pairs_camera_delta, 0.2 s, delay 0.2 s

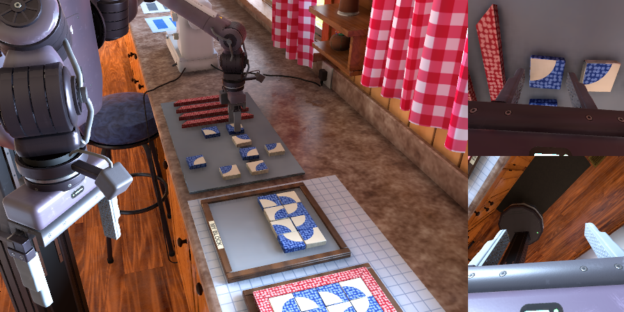R -184 123 569, 2 85 53, -44 48 -76, 110. L 2 -107 1540, 2 85 53, 25 51 -83, 60. Base. Camera 762, -2 -85 -53

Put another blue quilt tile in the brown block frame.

R: position x=+0 y=+0 z=+0 | L: position x=+1 y=+10 z=+5 rotation rx=+0.0 ry=+0.0 rz=+0.0 | base forward=+0 left=+0 turn_left=+0.0
